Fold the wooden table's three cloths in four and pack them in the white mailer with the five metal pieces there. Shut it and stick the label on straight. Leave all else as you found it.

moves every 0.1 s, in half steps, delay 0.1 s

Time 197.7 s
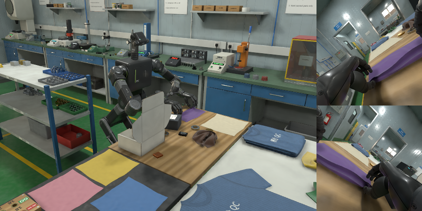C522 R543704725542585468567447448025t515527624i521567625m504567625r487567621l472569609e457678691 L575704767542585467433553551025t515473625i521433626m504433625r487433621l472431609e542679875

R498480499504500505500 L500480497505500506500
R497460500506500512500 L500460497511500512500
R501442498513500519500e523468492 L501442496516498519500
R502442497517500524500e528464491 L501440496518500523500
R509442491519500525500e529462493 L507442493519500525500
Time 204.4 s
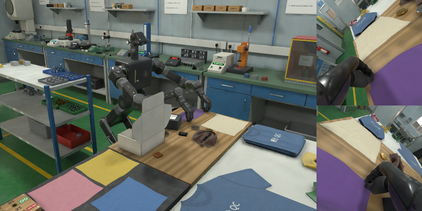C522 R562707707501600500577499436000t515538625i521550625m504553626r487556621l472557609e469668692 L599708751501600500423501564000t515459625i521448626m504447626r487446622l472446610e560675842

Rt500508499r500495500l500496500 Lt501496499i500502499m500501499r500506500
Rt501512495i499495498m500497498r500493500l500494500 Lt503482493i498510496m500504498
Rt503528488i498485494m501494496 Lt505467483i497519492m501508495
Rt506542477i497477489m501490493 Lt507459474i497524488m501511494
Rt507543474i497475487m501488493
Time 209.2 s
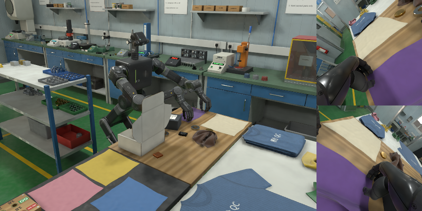C522 R559707709500600501576501436029t515524624i521569626m504569625r487570622l473572609e468669692 L597707752499600500424499564018t515470625i522436626m504437625r488436622l472434609e560675842

hold
hold
R498500499 L498500499
R498506499 L498504499
R497510500 L497508500
R497510500 L497510500
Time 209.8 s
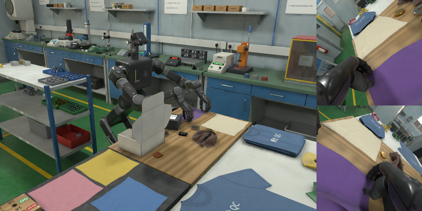C522 R559708709500600501576501436029t515524624i521569626m504569625r487570622l473572609e468669692 L597707752499600501424498564018t515470625i522436626m504437625r488436622l472434609e560675842

R497508500 L497508500
L497510500i499500499
R497508500
hold
Ri501501499m501501500
hold
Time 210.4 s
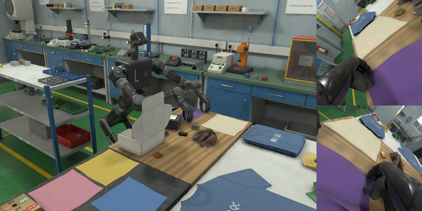C522 R559708709500600501576500436029t515524624i521569626m504569625r487570622l473572609e468670692 L597708752499600501424499564018t515469625i521437625m504437625r488436622l472434609e560676842

Rt500500501 Lt500501500i500500501
Rr500498500l500498500
Rt501506499i499497500m500499500r500495500l500495500 L497508500m501500501
Rt501512497i499493499m500496499r500495500 L497508500
Rt501512497r500496500l500496500 Li501499500
Rt501506499i500497500
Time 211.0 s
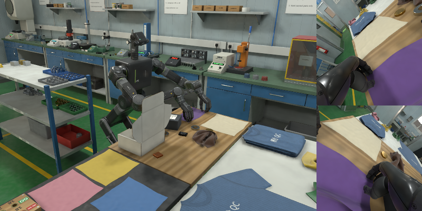C522 R559708709500600501576501436019t515532623i521566624m505567624r487565622l472567609e468670692 L597708752499600500424499564018t515470624i521438625m504437625r488436622l472434609e560676842

Rt500499501m499499501r500498500l500498500 Lt501500499m500499500
Rt500496501i500501501r500498500l500498500
Rt500502500i500498500m500498501r500498500l500498500 Lt500496500i500503500m499504500r500504500l500505500
R496508499t502517494i500490498m500494499r500497500l500498500 Li500504500r500505500l500506500
Rt504531486i500483494m501491497l500498500 Lm500504500l501506500
Rt504532483i499482493m500490496r500497500l500497500 Lt500496500i500504500m500505500r500505500l501506500
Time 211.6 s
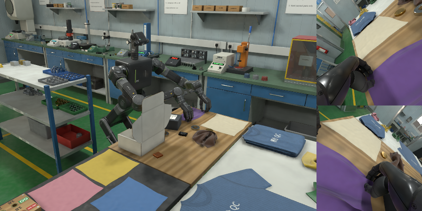C522 R559708709500600501576500436009t516538622i521561624m504563624r487562622l472564609e468670692 L597708752499600500423499564013t515468624i521439625m504440625r488439622l472438610e560676842

Ri499484493m500492497r500497500l500497500 Lt500495500i500504500m500505500r500505500l500506500
R497506500t504523487i499483493r500497500l500497500 Li500504500r500505500l500506500
R497508500i499482493m500494499r500497500l500497500 Lt500495500i500505500m500505500r500505500l500506500
Rt504523486m501493498 Lt500494500i500505500m500505500r500505500l500506500
Rt504524486i499480492r500497500l500497500 Lt500494500i500505500m500505500r500505500
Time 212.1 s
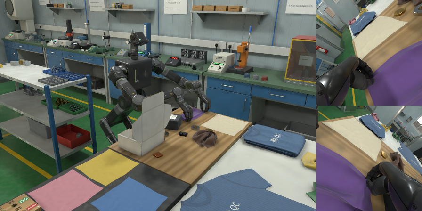C522 R559708709500600501576500436000t516548619i521559624m504556622r487558622l472560609e468670692 L597708752499600501423499564004t515464625i521444626m504446625r488446622l472447610e560676842

Rm501493498 Lt500493499i499506499m500505500r500505500
Rt505525485m500492497 Lt500498500i499506499
Ri498479492r500498500l501498500 Lt502486495i499506497m501504498
R497510500t504526484i498479491m500491496 Lt504470487i499513494m501508496
Lt506456475i498520489m501512492
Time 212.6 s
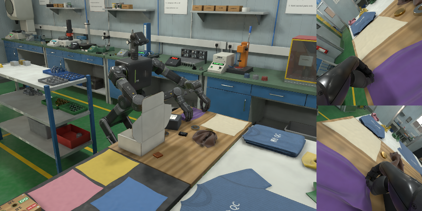C522 R559708709501600501577500436000t515548619i521558624m504555623r487554622l472556609e468670692 L597708752499600501424499564000t515462625i521452625m504451626r488453622l472451610e560676842

R495510497t507527484i502478491r500499500l500499500 Lt506457474i497521489
Lt506461476m501512493
Lt507466478
Rm501490496r500499500l500499500
Rt504527483i496479490
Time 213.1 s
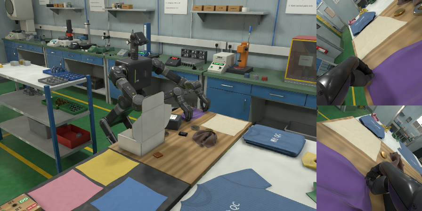C522 R559708709501600500576500436000t516548620i523556625m503555624r487553622l473555609e468670692 L597708751499600501424499564000t513450622i522451625m504453624r488453622l472451610e560676842

Rr500499500
R494502501t504528483l500499500 L496498502
R493492503 L496486502
R493480503r500499500 L495476504
R495470504m502489495 L496466502
R493464503t504528483l500499500 L493464503
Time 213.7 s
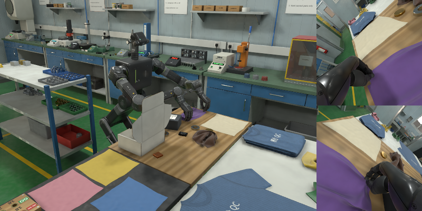C522 R559707709500600501576501436000t516549620i524556625m503555624r487552622l472553609e468669692 L597706752499600501424498564000t513450622i522451625m503453624r488453622l472451610e560675842

R494466501i495478490 L493464503
R496476499m500489495 L494474501
R497488500t504528482r500499500 Lt502498499i499504498m501499500r500496500l500497500
Rm500488494 Ll500496500
Ri495477489l500499500 Lt503495499i498506498r500497500
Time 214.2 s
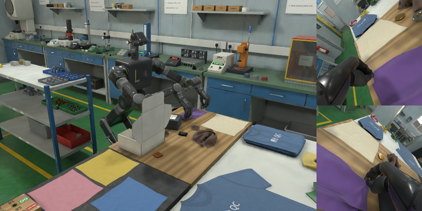C522 R558701710500600501576501435000t516549620i524556625m504555625r487551622l472552609e469667691 L596700752499600501424498564000t513450622i522450625m503453624r488452622l472450610e561673842

L497498500t503483492i498513495m500503499
Lt502487493i499511495m500502499
Lt501500499i500505499m500498501
Lt500504500i499501500m500497501
Lt499504500
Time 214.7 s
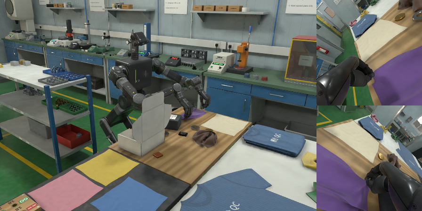C522 R558701710500600501576501436000t516549620i523556626m503555625r487550622l472551609e469667691 L596700752499600501424498564000t514452622i524448626m504452624r488449622l472447610e561673842

Lt499503500
Li500502499m499497501
L497500498498500499500t500506501i501498501m498494502r500497500l500497500
L495502494t500515502i501488502m498488502r499489500l500492500
L492506490t500522501i501484501m499480502r500483501l501487500
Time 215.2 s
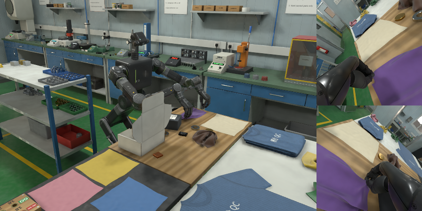C522 R558701710500600501576501436000t516549620i523556625m503555625r487550622l472551609e469667691 L596700752499600501424499564000t514455622i523449626m503451624r488449622l472446610e561673842

L491506489t500519501i500481502r500487500l500488500
L493504493500500497500t500511500i500488499m500490500r500494499
Li498493498m501495499r500496499l500493500
Li498499498m501498499
L497498500t501500501
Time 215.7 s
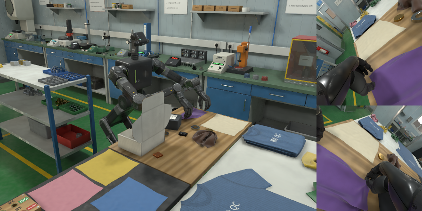C522 R558701710500600501576501436000t516549620i523556625m503555625r487550622l472551609e469667691 L595702750500600500424500564031t514477623i523430627m502431626r487433621l472432610e561675841

Lm501500500
hold
Lt501499501i499501500m501501500
L498500499t500499500
L498510499
L496518499502500501500t500499500
L496522499
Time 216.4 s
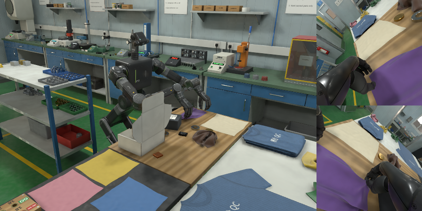C522 R558701710500600501576501436000t516549620i523556626m503555625r487550622l472551609e469667691 L595703750500600500424500564030t515476624i521431626m504431625r487430621l473428610e560675841

L497518498
L498512499
hold
hold
L497496500
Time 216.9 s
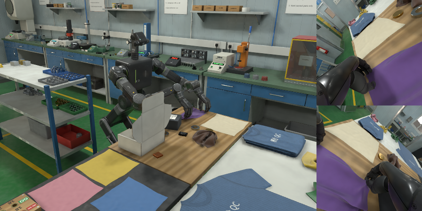C522 R558701710500600501576501436000t516549620i523556625m503555625r487550622l472551609e469667691 L595707750500600501424499564029t515475625i521431626m504431625r487430621l473428610e559676841

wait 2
L497498500
L497504500
L497508500
L498510499
L498508499
L496510499
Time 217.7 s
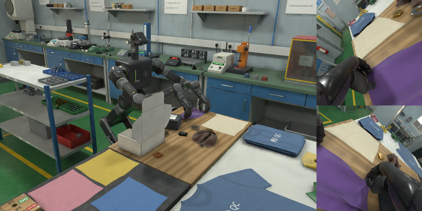C522 R558701710500600501576501436000t516549620i523556626m503555625r487550622l472551609e469667691 L595708750500600500424500564030t515476625i521431626m504431625r487430621l473428610e559677841

L497508500
hold
Li501499499
Lt501499500
hold
L497506500i500499500m500499500
Lt502499500
Li500500501
hold
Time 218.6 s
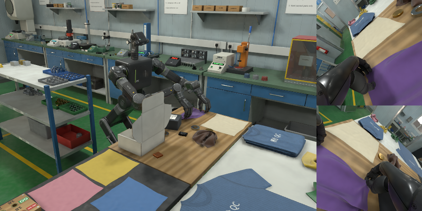C522 R558701710500600501576501436000t516549620i523556626m503555625r487550622l472551609e469667691 L595708750499600501424499564031t514476624i521430625m504431625r487430621l473428610e559677841

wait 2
Lt501495500i500505500m500504500r500504500l500504500
Lt501494500i500506500m500505500
Lm500505500r500504500l500505499
Lt500495500i500506500m500505500r500505500l500506499
Lt500495500i500506500m500505500l500505500
Lt500495500i500506500m500505500r500505500l500504500
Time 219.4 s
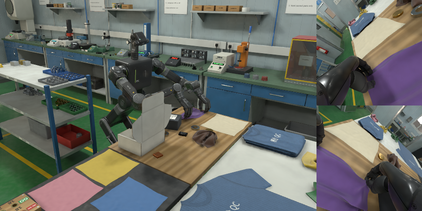C522 R558701710500600501576501436000t516549620i523556625m503555625r487550622l472551609e469667691 L595708750500600500424499564020t515472625i521437626m504436625r487435621l472434609e559677841

Lt500494500i500506500m500505500r500505500l500504500
Lt501494500i500506500m500505500r500505500l500505500
Lt501494500i500506500m500505500r500505500l500505500
Lt501494499i500507499m500505500r500505500l500505500
Lt501493500i500507499m500505500r500505500l500505500
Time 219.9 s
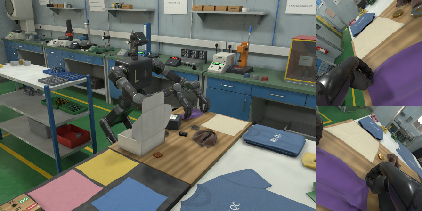C522 R558701710500600501576501436000t516549620i523556626m503555625r487550622l472551609e469667691 L595708750500600500424499564005t514465625i521446626m504444625r487443621l472442609e559677841

Lt500495500m500505500r500505500l500505500
Lt500498499m500506499r500505500l500505500
Lt501496499i499503499m500504500r500506500l500505500
Lt502480493i498510496m500504497
Lt504464485i497517492m501507495
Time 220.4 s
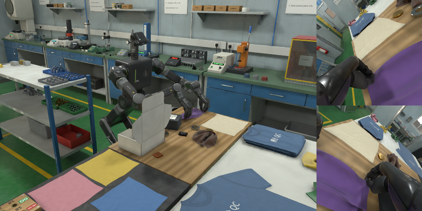C522 R558701710500600501576501436000t516549620i523556626m503555625r487550622l472551609e469667691 L595708750500600500424500564000t514465625i522451625m504450626r487451622l472449609e559677841

Lt507452473i496525486m501511492
Lt508455474m501511494
hold
Li496524487
Lt508458475
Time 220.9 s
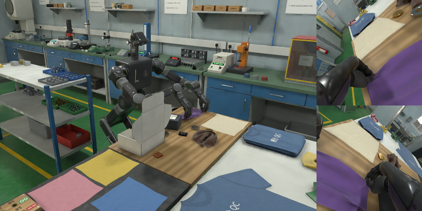C522 R558701710500600501576501436000t516549620i523556626m503555625r487550622l472551609e469667691 L595708750500600500424500565000t513458624i522452625m501450625r487453622l472451609e559677841

hold
L498506503502500501500
Lm504512494
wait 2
L496490502500500500500
L494482505
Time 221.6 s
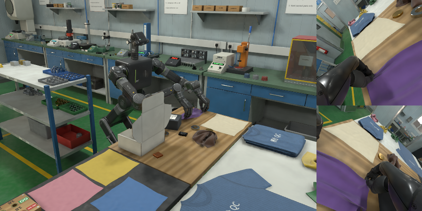C522 R558701710500600501576501436000t516549620i523556626m503555625r487550622l472551609e469667691 L595708750499600500424499565000t512458624i521452625m501449625r487453622l472451609e559677841

L494474505
L492470504t509459475
L493466503
L493468503
L496476502
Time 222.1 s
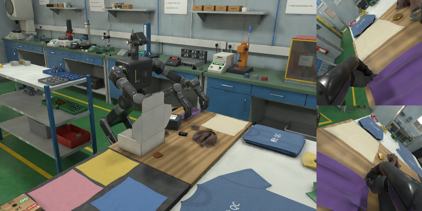C522 R558701710500600501576501436000t516549620i523556626m503555625r487550622l472551609e469667691 L594703751499600500424499565000t512457624i521452625m501449625r487453622l472451609e560675841

hold
L497496500
hold
hold
R497490500 L497492500
R497482500 L497484500
